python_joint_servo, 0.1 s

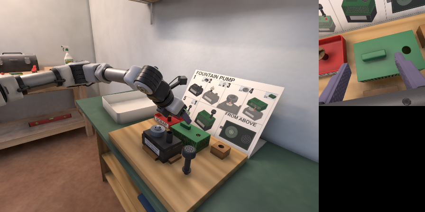R joints -23 94 85 100 128 87 -79, 849 -226 992, 68 4 -73, 4 -100 -1, 70. Torso joints 618. Base. Camera 464 -595 1259, 56 73 -39, 81 -59 4
arm.servo_j([-0.403, 1.637, 1.482, 1.749, 2.234, 1.513, -1.383])
arm.gripper.move(0.070)
torso.move(0.618)
base.move(0.000, 0.000, 0.000)

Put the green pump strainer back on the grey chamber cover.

arm.servo_j([-0.401, 1.627, 1.493, 1.720, 2.248, 1.488, -1.369])
